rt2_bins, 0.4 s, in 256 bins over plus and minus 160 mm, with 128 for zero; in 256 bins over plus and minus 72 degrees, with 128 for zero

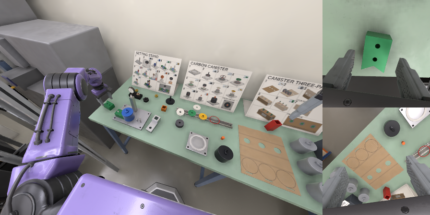R 351 -330 417, 0 0 -100, 64 77 0, 94. L 570 552 77, 1 1 -100, -95 30 0, 68. Base. Camera 125 19 648, 63 16 -76, 24 -97 0

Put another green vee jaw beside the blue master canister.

0 128 128 128 128 128 128 0 128 128 93 128 128 128 71 128 128 128
